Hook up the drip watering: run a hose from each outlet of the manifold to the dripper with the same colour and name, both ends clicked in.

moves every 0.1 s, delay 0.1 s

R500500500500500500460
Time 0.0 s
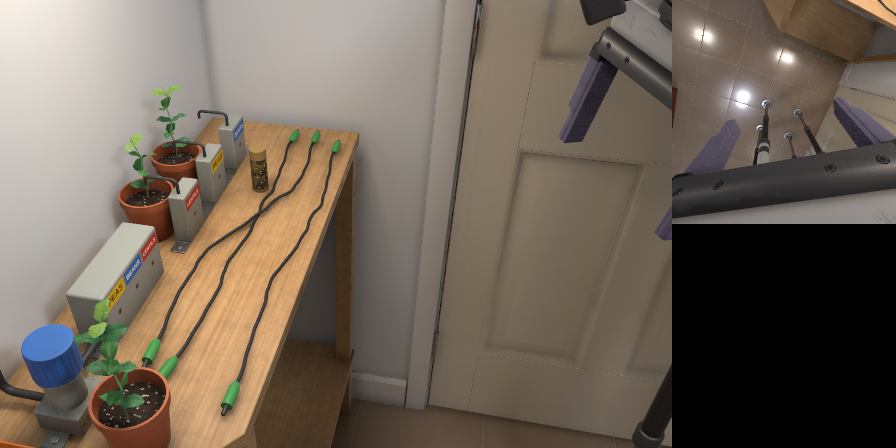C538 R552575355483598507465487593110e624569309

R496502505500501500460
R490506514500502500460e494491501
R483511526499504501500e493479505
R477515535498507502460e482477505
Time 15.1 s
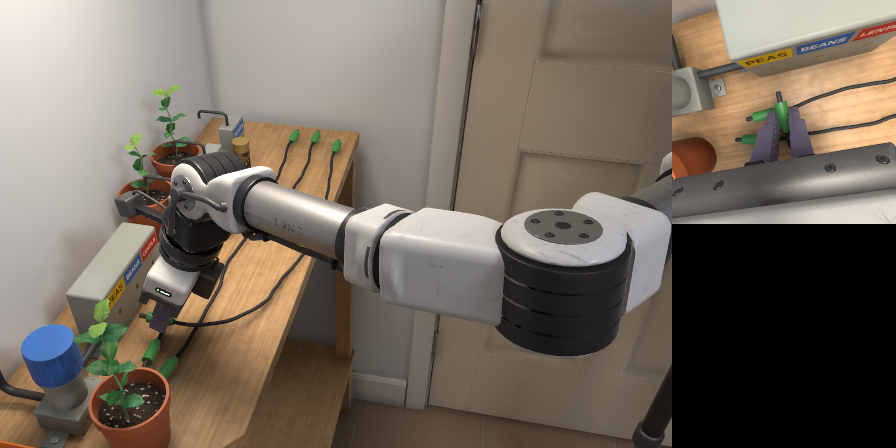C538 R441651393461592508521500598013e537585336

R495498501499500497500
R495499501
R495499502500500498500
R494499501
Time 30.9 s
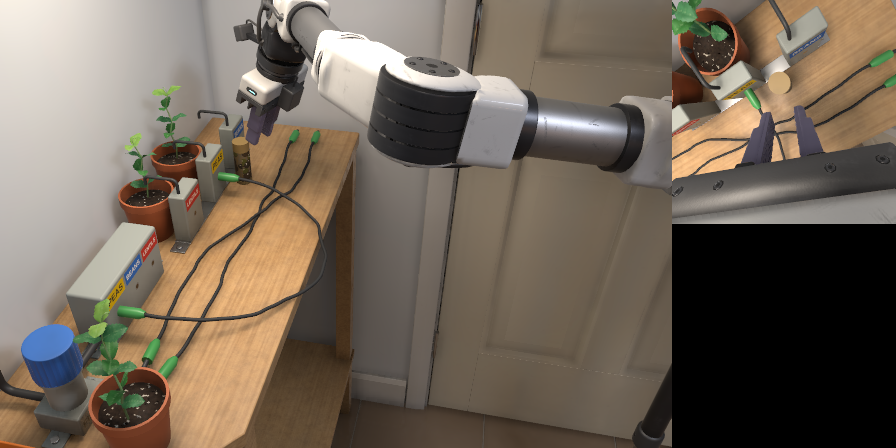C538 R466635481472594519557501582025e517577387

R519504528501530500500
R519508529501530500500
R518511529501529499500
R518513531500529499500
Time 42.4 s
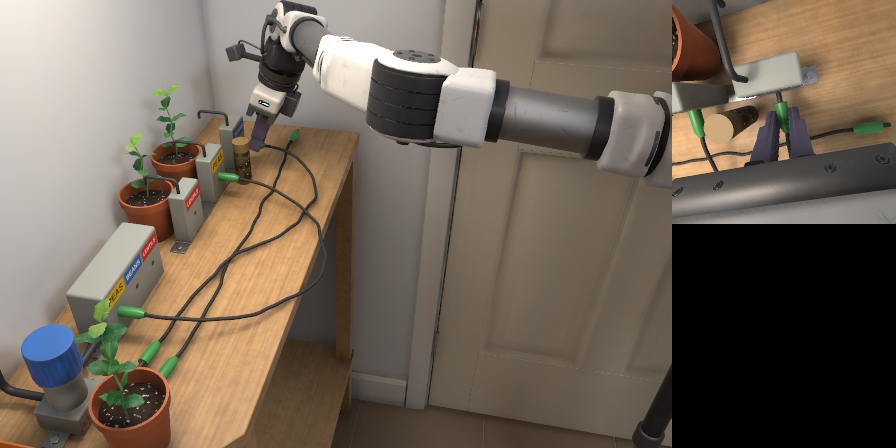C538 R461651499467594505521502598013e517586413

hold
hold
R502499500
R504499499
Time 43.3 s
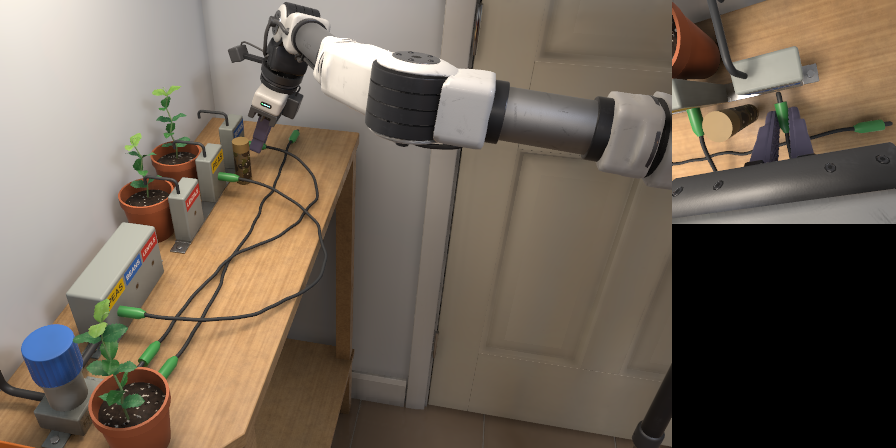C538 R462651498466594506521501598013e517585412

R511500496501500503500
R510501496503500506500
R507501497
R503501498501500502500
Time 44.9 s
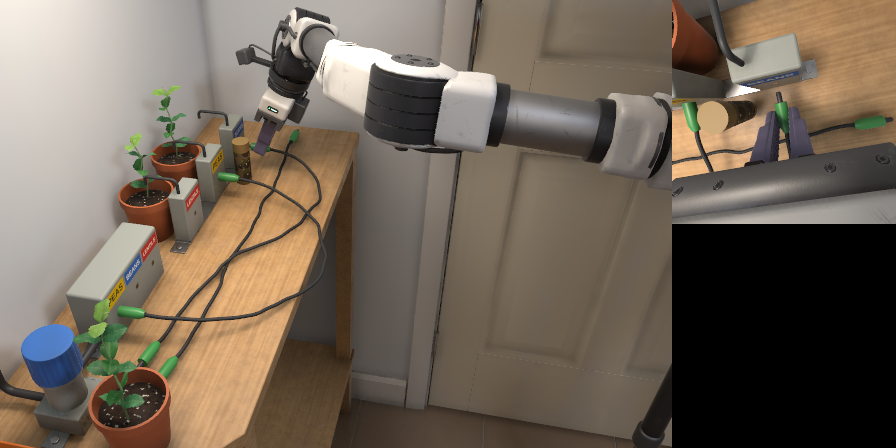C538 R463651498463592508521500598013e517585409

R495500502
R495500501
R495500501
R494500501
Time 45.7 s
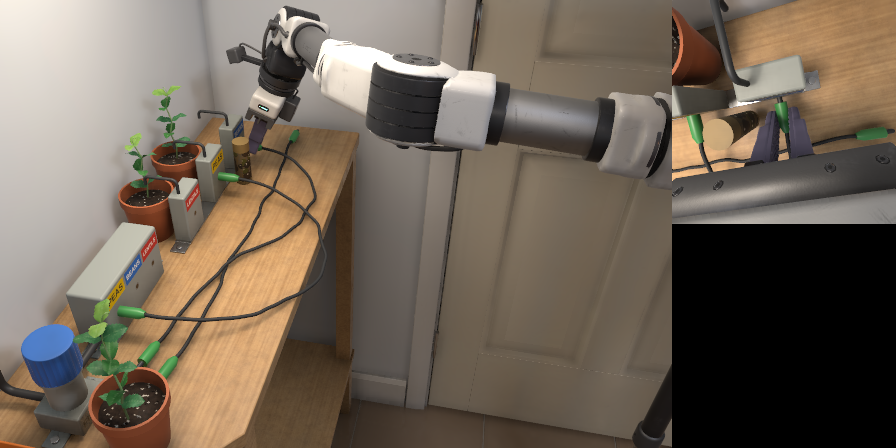C538 R460651498463593507520500598013e517586412

R489501503501500502500
R487502503501501503500
R486502503501501504500
R484502504
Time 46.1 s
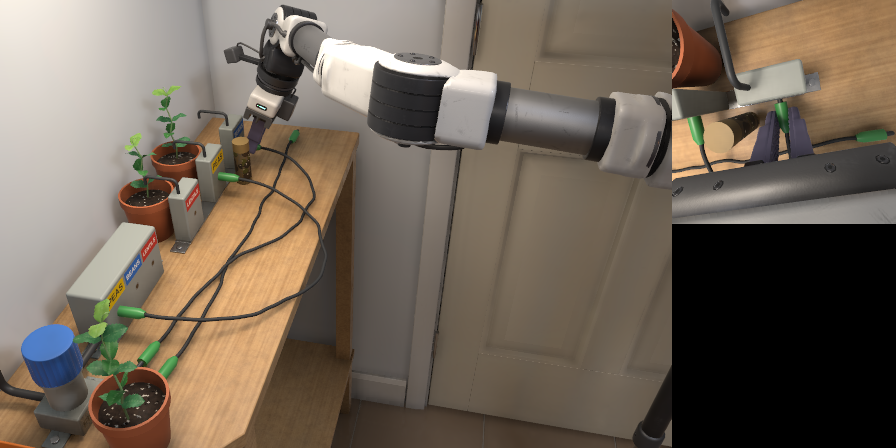C538 R459651499464593507520501598013e517586413

R483502504
R484502504502501504500
R485502503
R499503501500500500500
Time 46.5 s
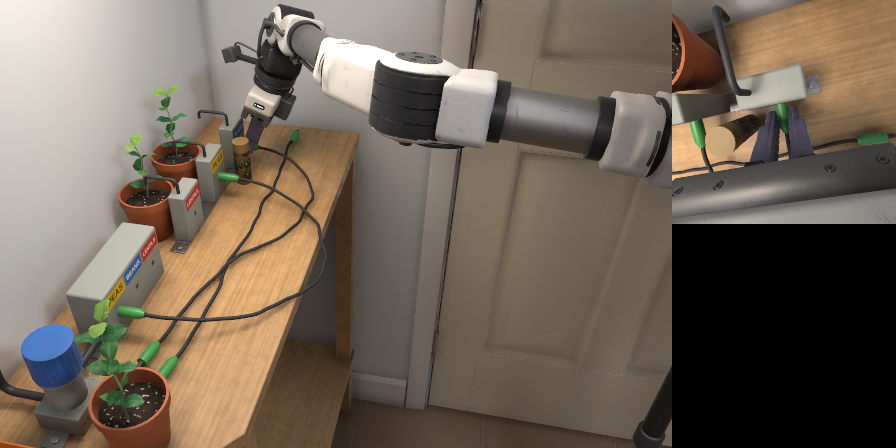C538 R458651499464593506520501598013e518587415

hold
hold
hold
hold
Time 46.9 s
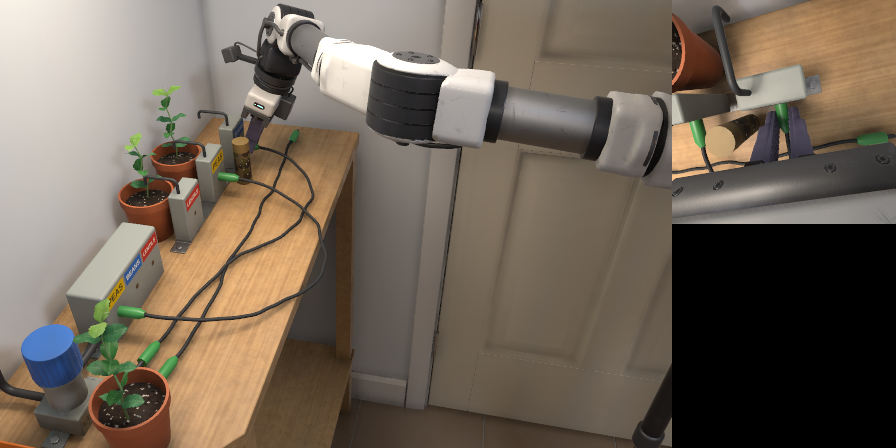C538 R458651499464593506520501598013e518586414

hold
R500503500
R502503500
hold
hold
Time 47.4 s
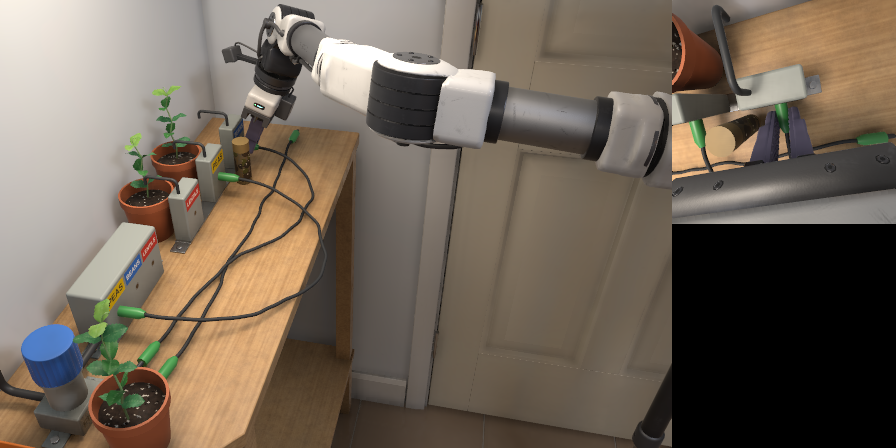C538 R458651499464593506520501598013e517586414

hold
R501503500500500499512
hold
hold
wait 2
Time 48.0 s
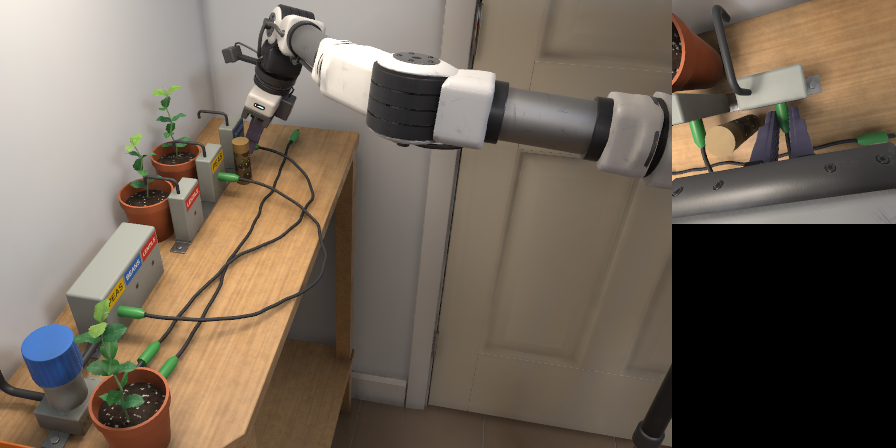C538 R459651499464593506520501598020e518586414

R500499500
hold
hold
hold
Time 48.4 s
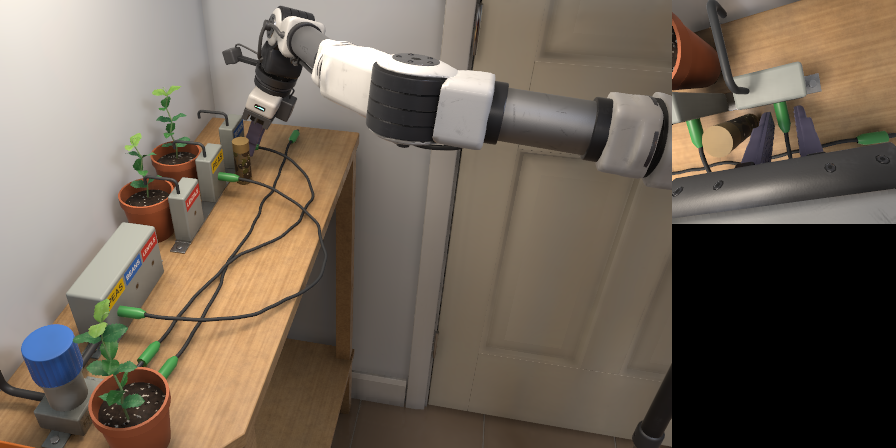C538 R459652499465593506520501598025e517587414

R504489499
R508477497
R511464490500497500500
R513458482501492499500
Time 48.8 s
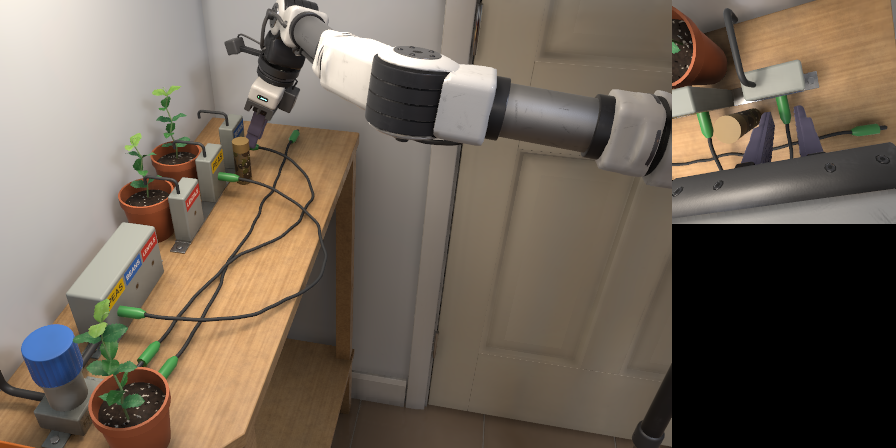C538 R461644497464593506519501598025e517582411

R511455469502486497500
R509457458503480496500
R504464449503476496500
R501471444504475496500
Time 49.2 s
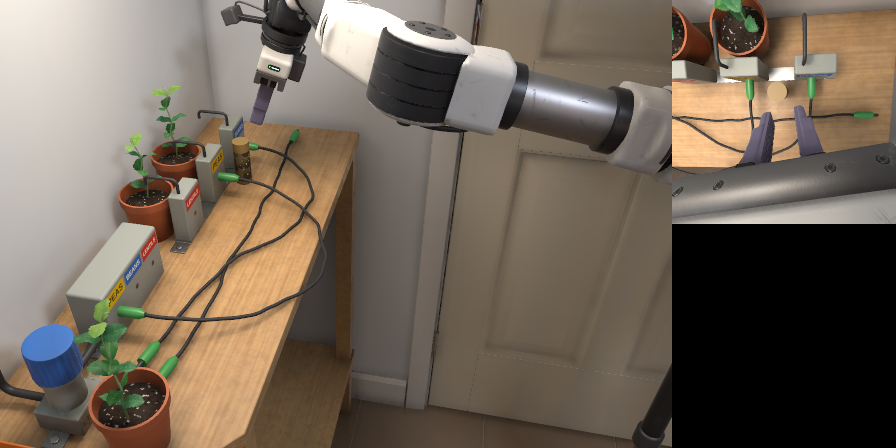C538 R465628484467594502498497600025e518573401

R497478440504474496500
R494484437505473496500
R492490437505473497500
R491494437505474498500
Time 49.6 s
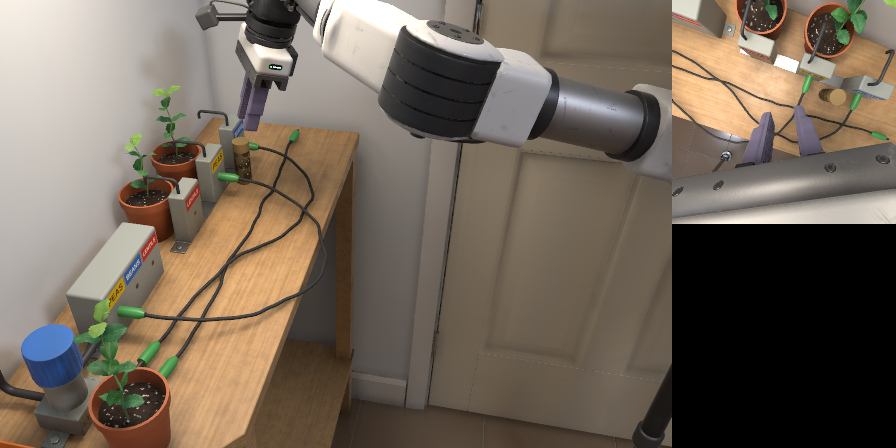C538 R463619460472596497462492592025e520567383

R489498438505475498500
R488502437505475499500
R487507438505475499500
R486511439505476500500
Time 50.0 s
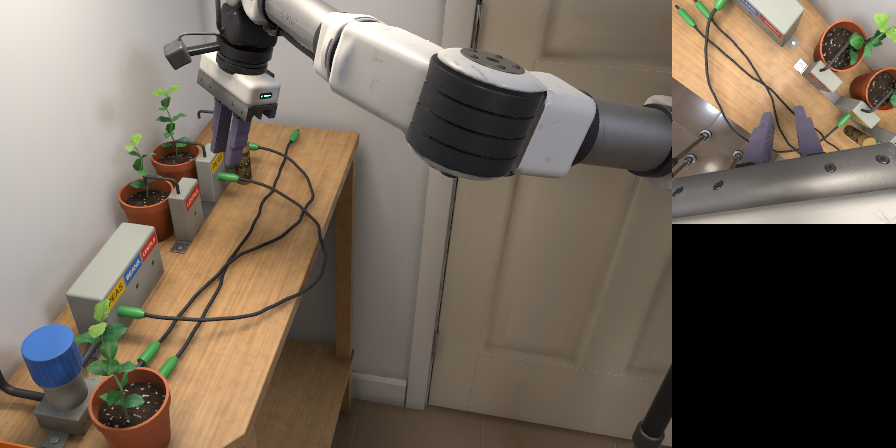C538 R458619431476597495429486569025e526566361

R484515440505478501500
R484519441504479501500
R483525444504480501500
R482530447504482501500
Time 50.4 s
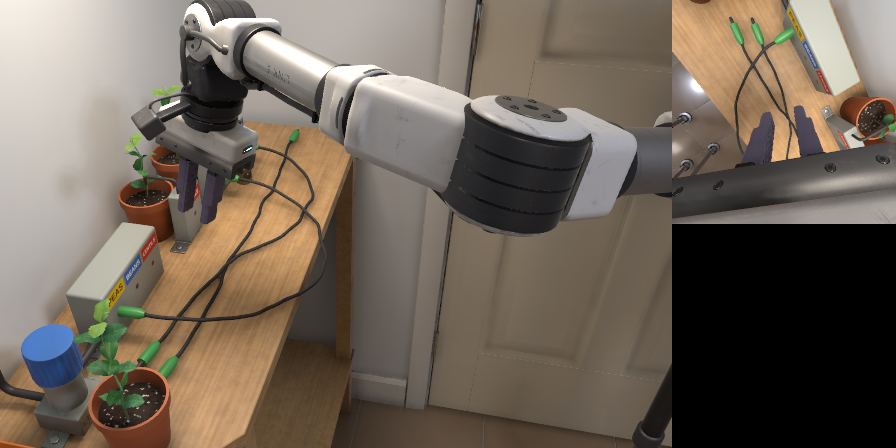C538 R452625410477597494413482546025e530569351

R482537452503487501500
R482541459501492501500
R484542470500496501500
R487538481
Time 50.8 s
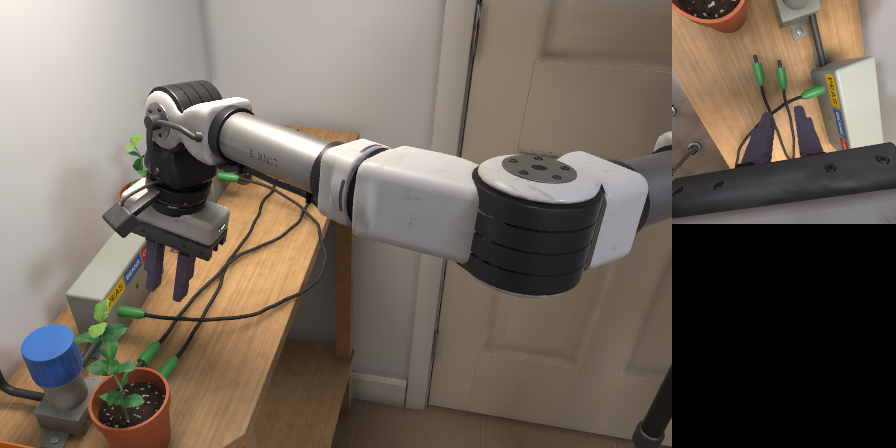C538 R445641391477597494407480530025e532577344

R491529490
R495521495
R497511498
hold
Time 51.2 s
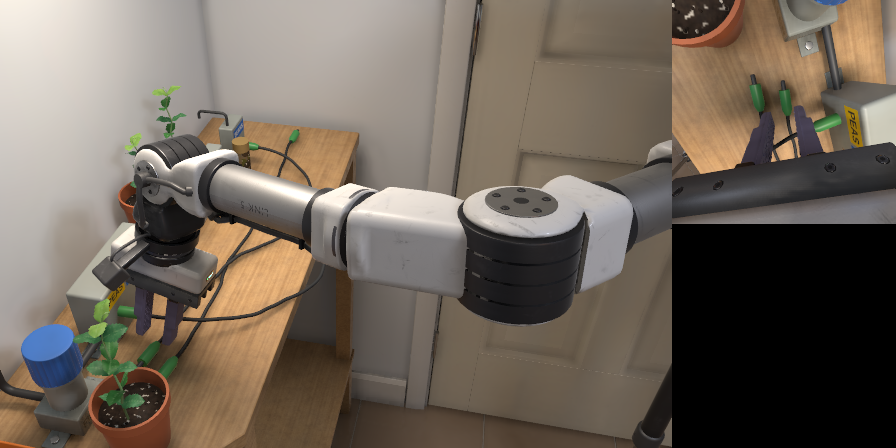C538 R441652387477597494407479529025e531585344

hold
hold
R498505499500502500500
R495510498499504500500
R494513498499505500500
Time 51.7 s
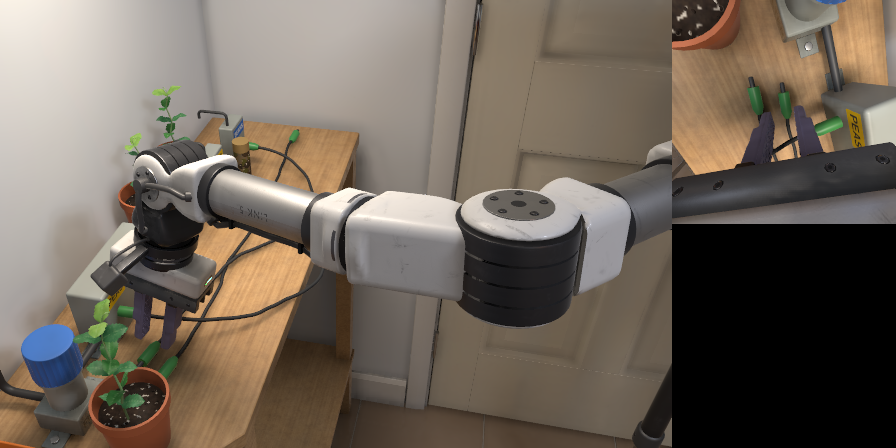C538 R440654386476597494407479531025e531585344

R494512498
R496510499500502500500
R497507500
R499504500
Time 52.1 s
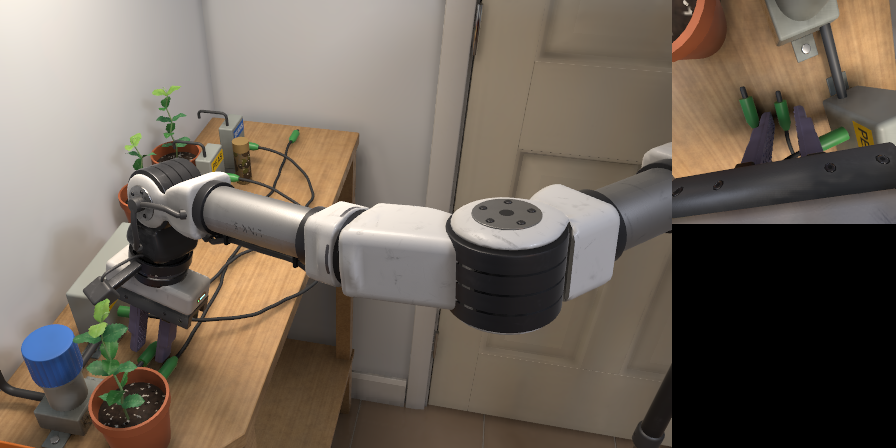C538 R438658386476597494409480535025e530588345

R499502500500500500475
hold
hold
hold
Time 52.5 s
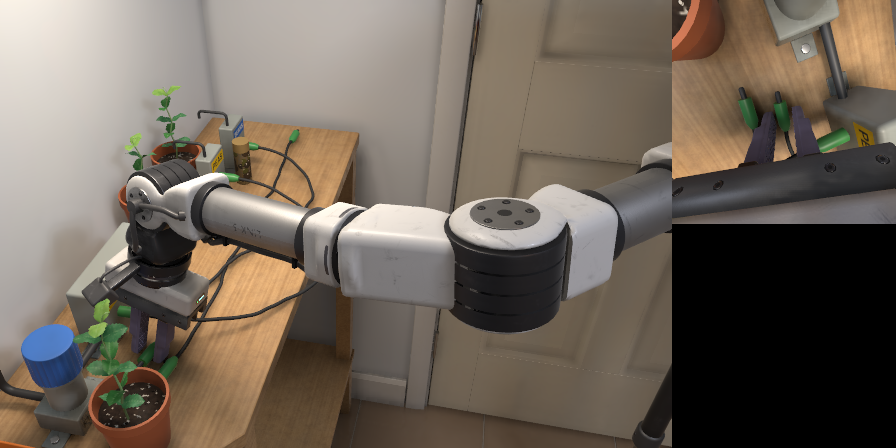C538 R438659386477597494408480535014e530589346

hold
R500501500
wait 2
R503491501500502500500
R506481502499505500500
R510475504497513499500
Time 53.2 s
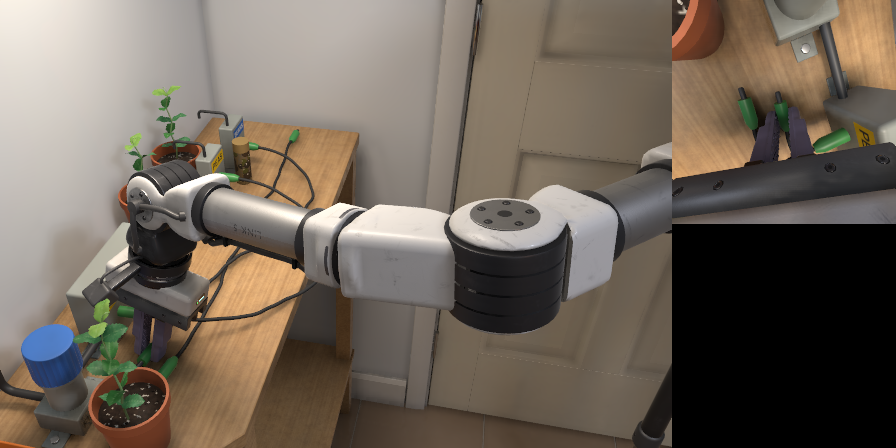C538 R438658386476597494409480536013e530588345

R513478506495520499500
R514483507494525499500
R514487509494528499500
R512490511494529499500
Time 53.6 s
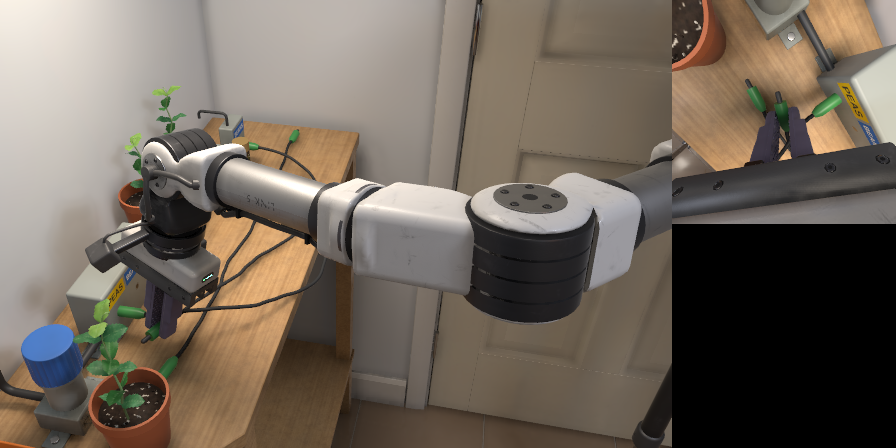C538 R443649388475597494421483559013e533582342

R510493511494529500500
R508496512494529501500e504500495
R506499512494529502500
R503502513495529502500
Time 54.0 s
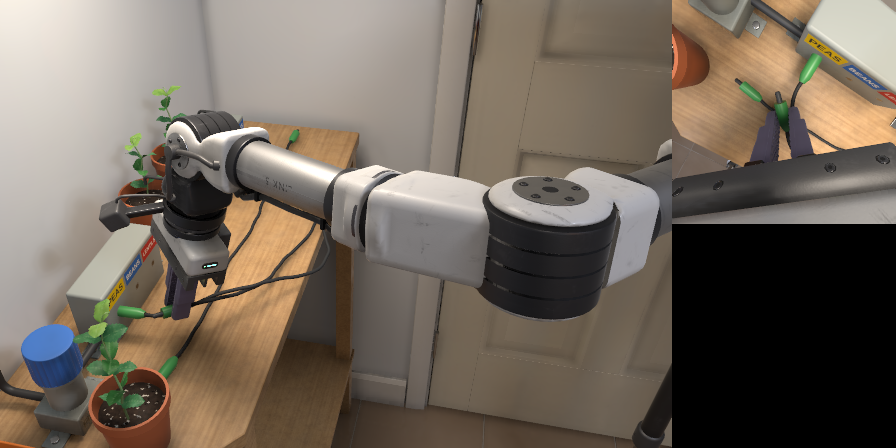C538 R448646393472596496452490587013e535580340

R501502513495529503500
R498504515495529504500
R496506515496528505500
R493508514497525504500
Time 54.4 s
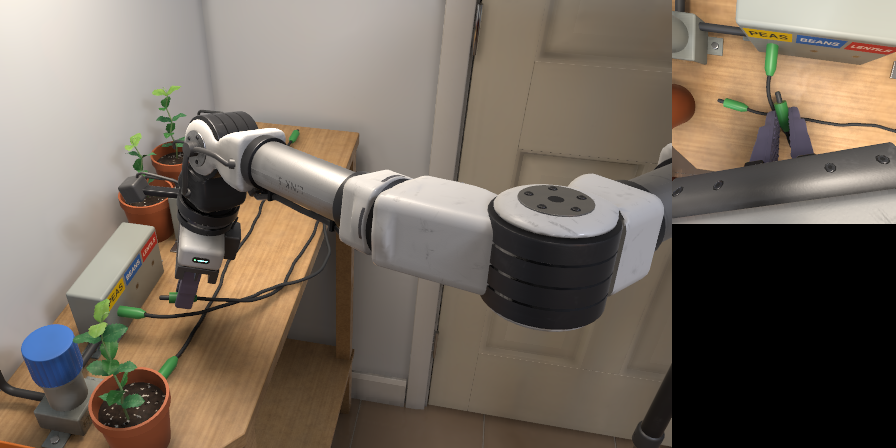C538 R448647398467594501491496600013e535581339

R491509512497521504500
R490510511498512502500
R490510509500504501500
R494507506
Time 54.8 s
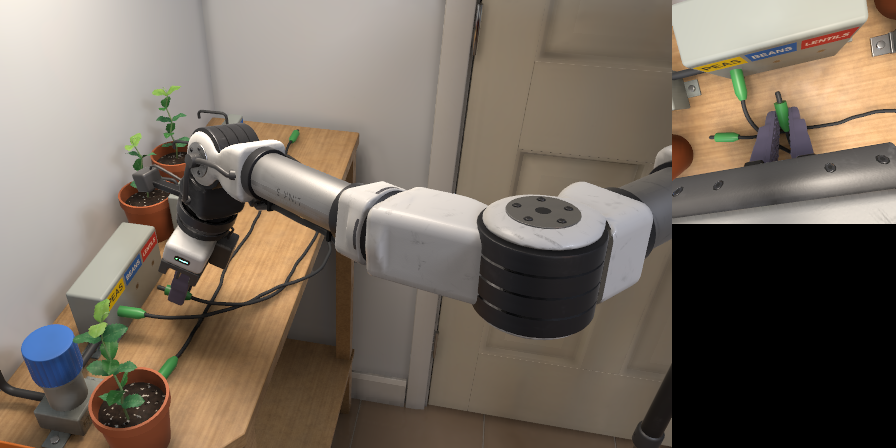C538 R445650403464593507520500598013e534584340

hold
R500500500
hold
R499500500499500499500
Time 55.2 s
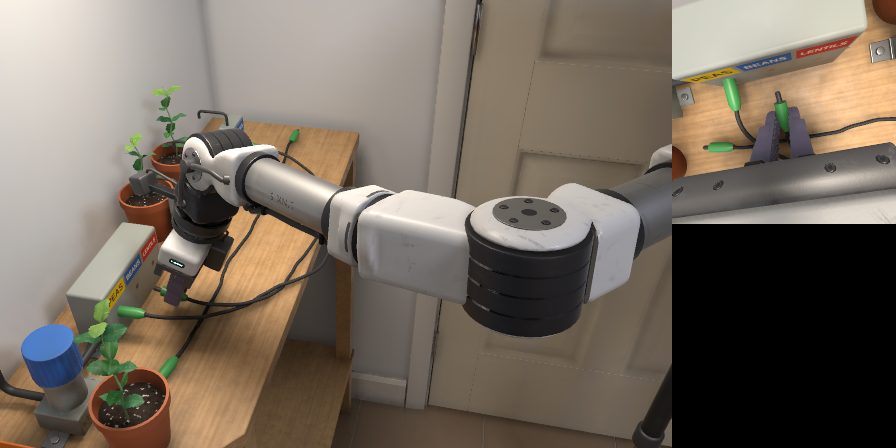C538 R443652405463593508520500598013e533586342

R499499500499500496500
R498498500498500493500
R497497500498500491500
R497497500498500491500
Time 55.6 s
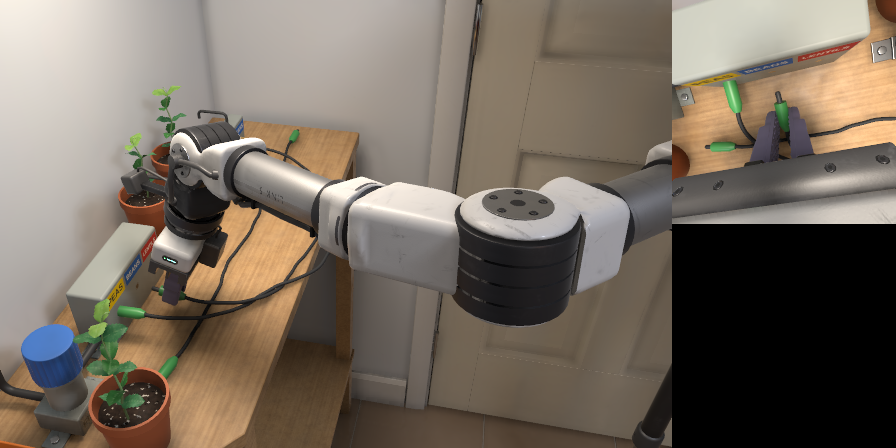C538 R443652405470595506521500598013e531585344

R497498500498500492500
R496498500498501493500
R496498500498500494500
R496498501499500495500
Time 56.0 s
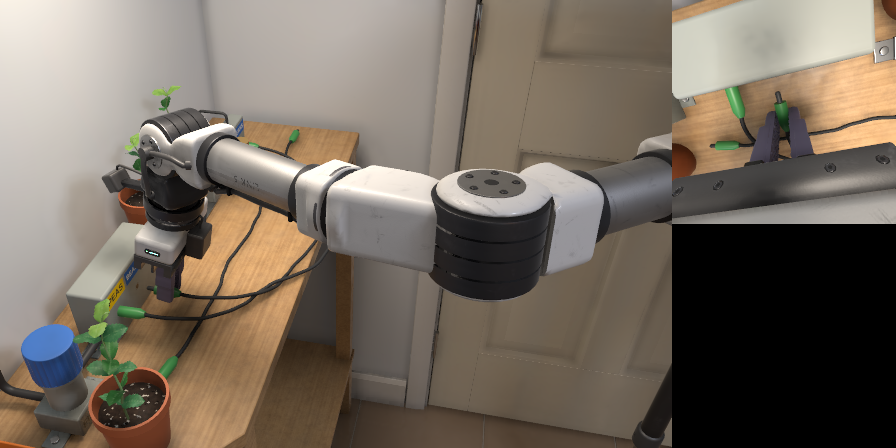C538 R441651405481598504521501598013e527585351

R496499501499500496500
R495500501
R494500501
R494500501
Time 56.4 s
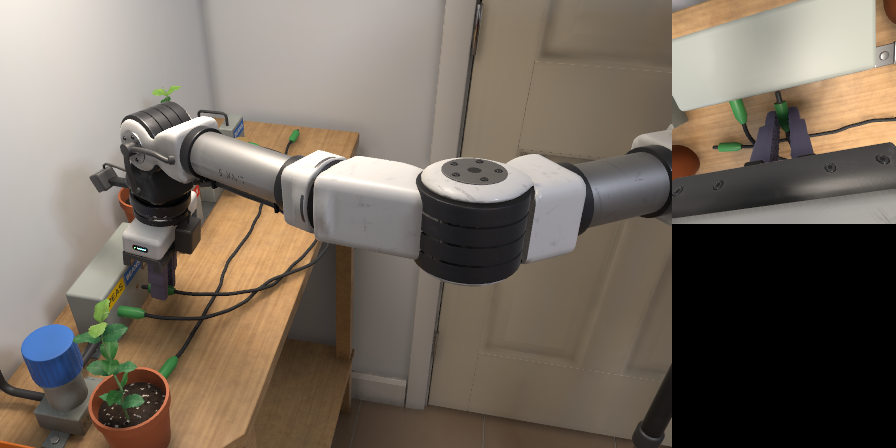C538 R439650405485599503521501598013e525585356

R494500501
R495500501
R495500501
R494500501
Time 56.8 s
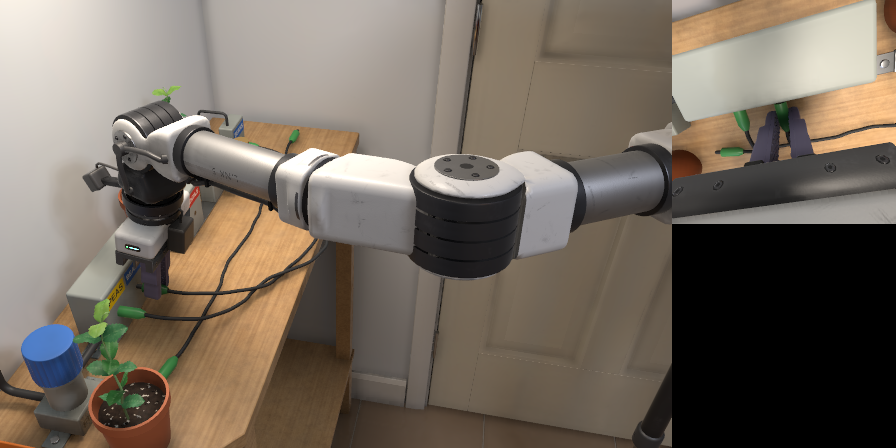C538 R437650406485599503521501598013e523586358

R493500501
R492500502
R491500502
R490500502
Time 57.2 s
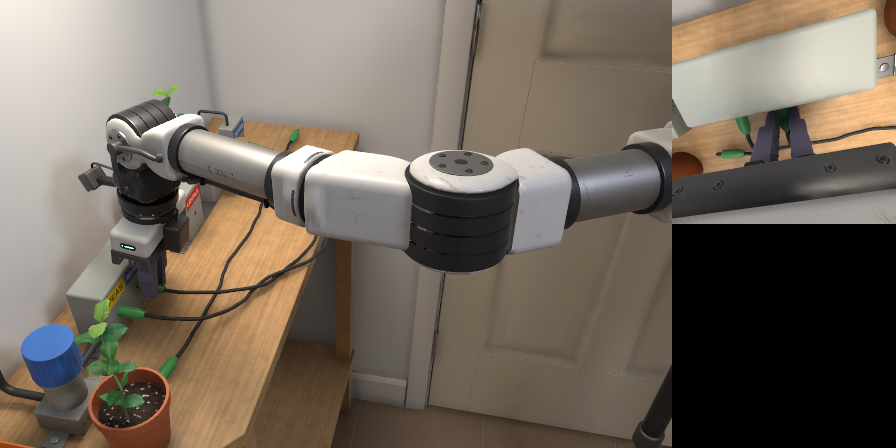C538 R436650406487599502521501598013e522586361

R488500502501500503500
R487500502501500504500
R486501502501500505500
R486501503501500505500
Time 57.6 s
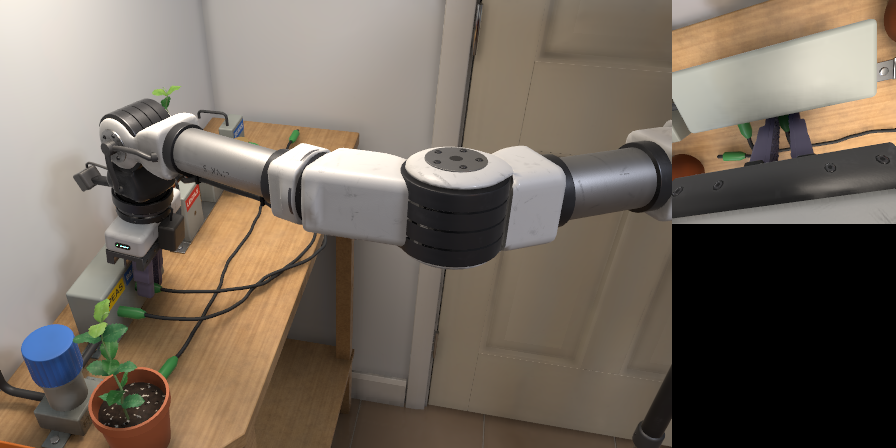C538 R435650406487599502521500598013e522587362

R485501503
hold
R487500502
R499503500500500500500
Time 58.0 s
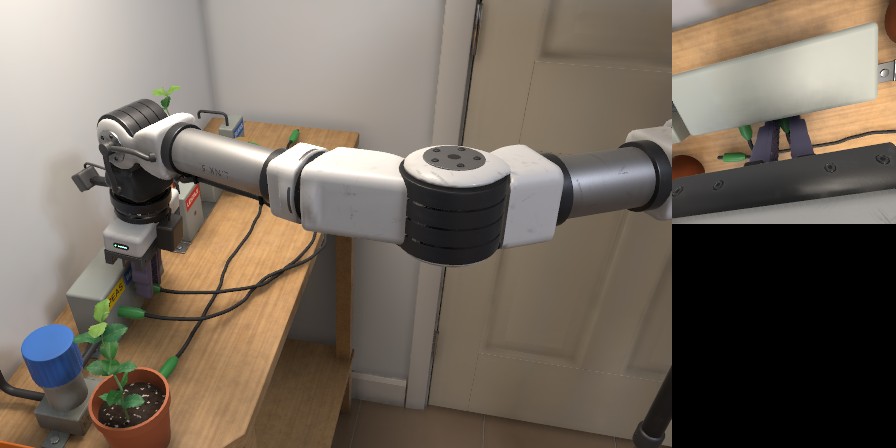C538 R435651406488599502521500598013e521587363

hold
hold
hold
hold
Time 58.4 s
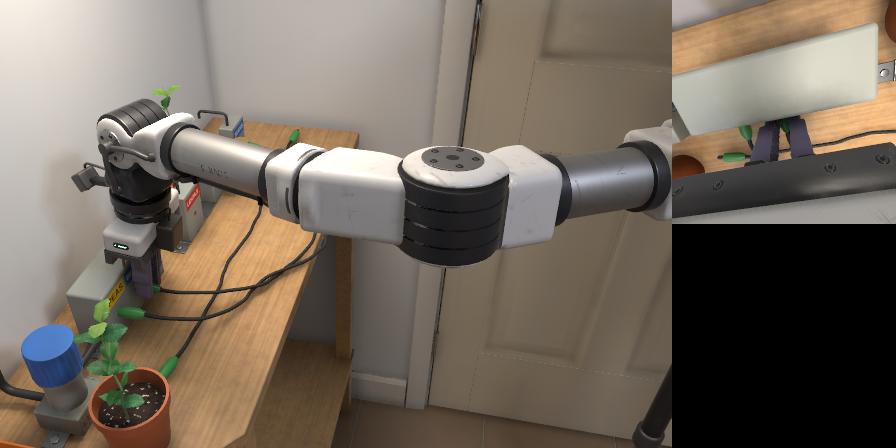C538 R435651406488599502521500598013e521587363

hold
R500503500
R502503500
hold
R503502500
hold
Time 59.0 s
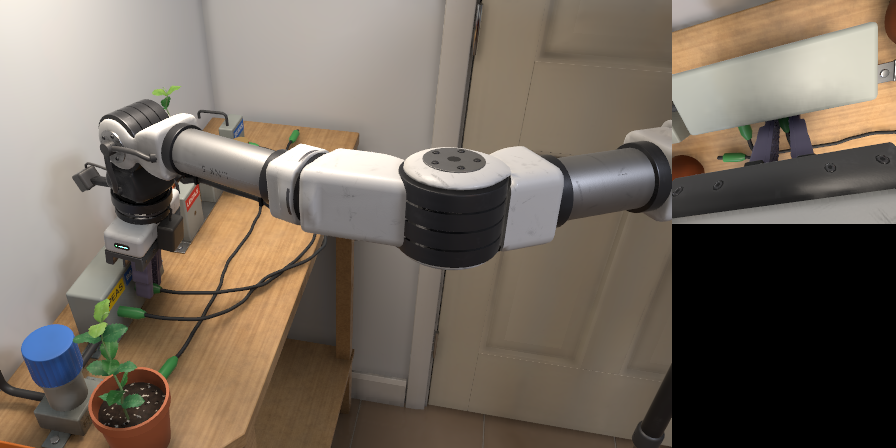C538 R435651406487599502521500598013e522587362

hold
R501502500
R500502500500500499512
hold
hold
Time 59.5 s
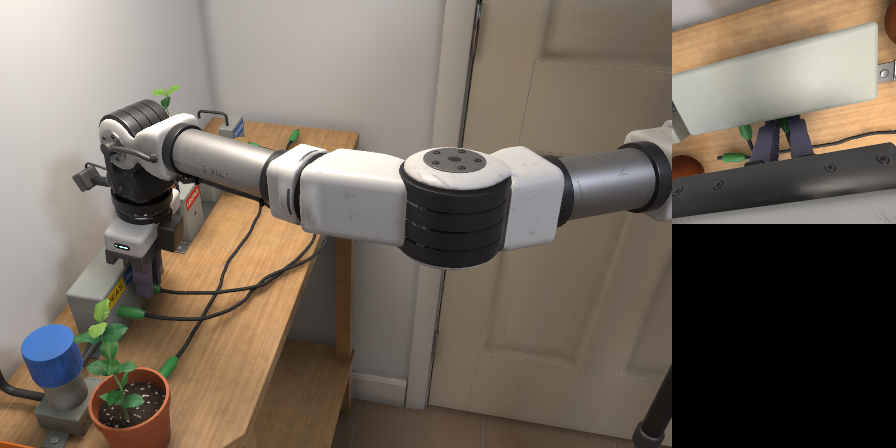C538 R435651406487599503521500598013e522587362

hold
hold
hold
R502491499500498500500
R503483497500495501500
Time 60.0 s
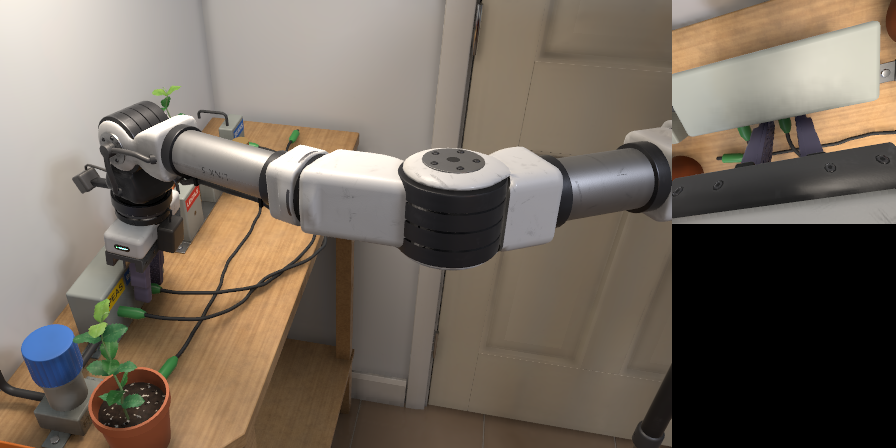C538 R435651406488599503521500598025e521587362

R505480494500487502500
R507485491500479503500
R508489488500473504500
R508492487500470505500
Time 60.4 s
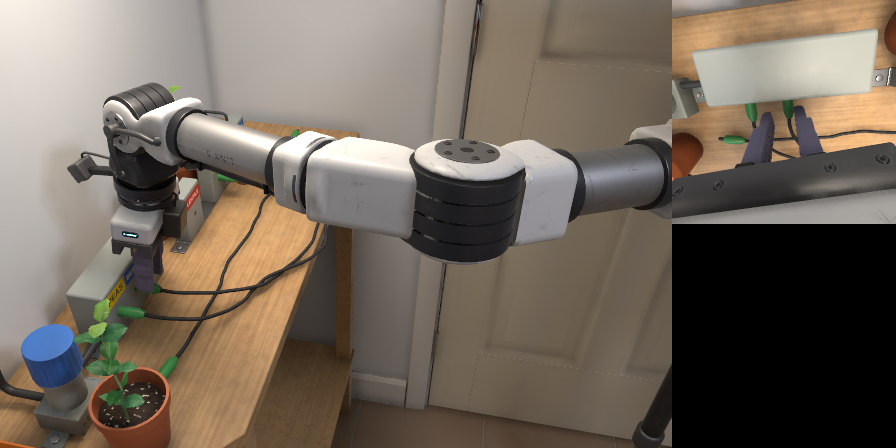C538 R437644404485599500504500600025e523582359

R508495486499469506500
R509497485498469505500
R509499484498469505500
R508500484498469504500
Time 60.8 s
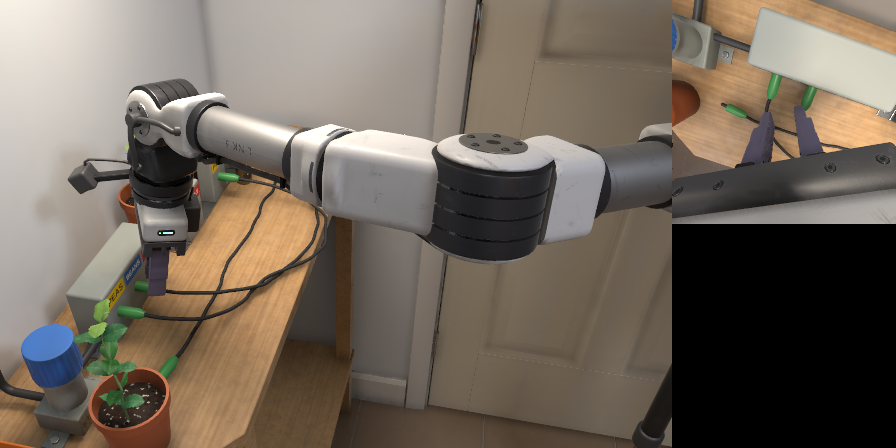C538 R440642399480598492462500592025e527578353

R508503484497469504500
R508504483496469504500
R508507482496469504500
R508510481496470503500
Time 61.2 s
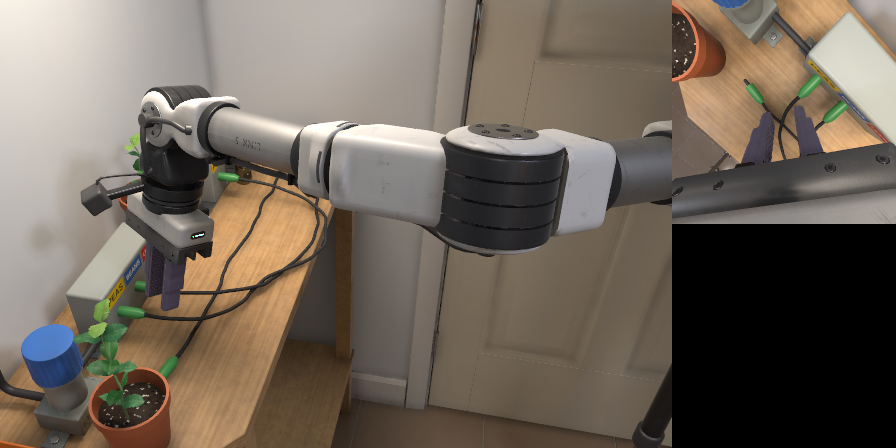C538 R444643392481596479426500567025e528575352

R507514481497476502500
R505517482497482501500
R503518485498490500500
R501516490
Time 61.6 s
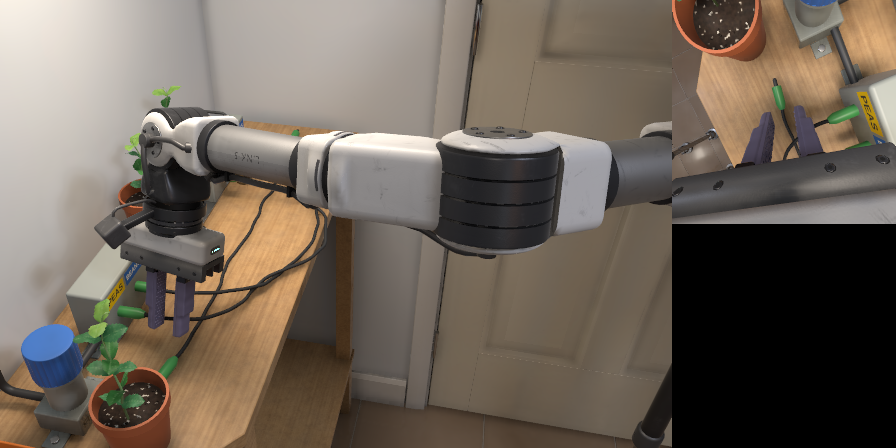C538 R446649383488594468406500535025e527577353

R500510495
hold
hold
hold
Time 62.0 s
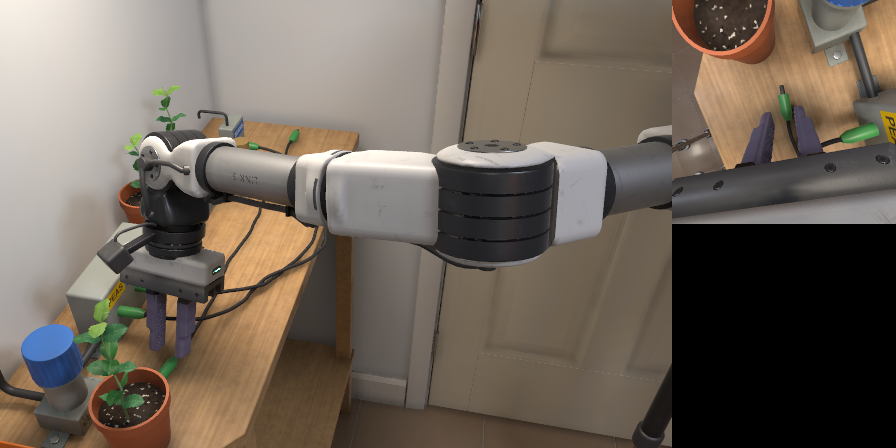C538 R447653381488594468406500534025e527578352

R498506499
R497511497500501501500
R497515496
R498513495
R498511496
